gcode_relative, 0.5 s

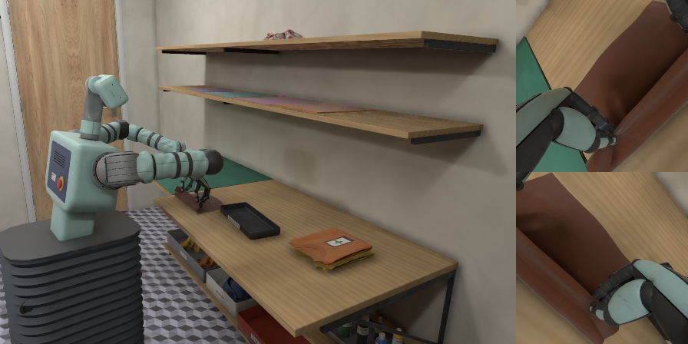R 518 19 840, -34 5 -94, 93 -13 -35, 0, tips 13 35 103, 18 47 105, 3 46 104. L 540 180 842, -35 5 -94, -93 13 35, 0, tips 12 -32 105, 18 -41 105, 3 -42 105. Base. Camera -349 -1397 1431, 63 73 -27, 76 -64 3

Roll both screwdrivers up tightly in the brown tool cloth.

T1 G91 G1 X-26.2 Y3.5 Z22.8 A-1.9 B-15.2 C0.3 S15.1
T1 M100 (thumb) -0.2 -5.3 1.6
T1 M100 (index) -0.1 4.2 1.0
T1 M100 (middle) 0.0 1.7 0.6
T2 G91 G1 X-26.2 Y4.0 Z22.7 A-1.9 B-15.3 C0.3 S15.8
T2 M100 (thumb) -0.3 7.4 0.9
T2 M100 (index) 0.0 -6.8 0.5
T2 M100 (middle) 0.4 -6.1 0.1
